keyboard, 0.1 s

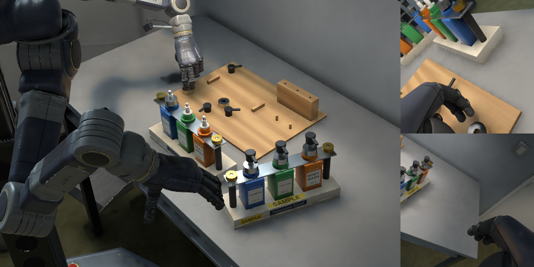R -91 775 763, 0 100 0, 92 0 38, 96, tips 15 -12 123, 21 106 124, 4 106 125, -13 107 122, -28 104 102. L -125 1110 1639, 0 100 0, -25 0 97, 42, tips 15 -18 124, 24 -75 125, 6 -76 125, -10 -40 66, -21 -39 59. Base. Camera 1160, -5 63 78, 100 7 0

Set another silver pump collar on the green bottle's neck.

L> d1 f2 q2 x1
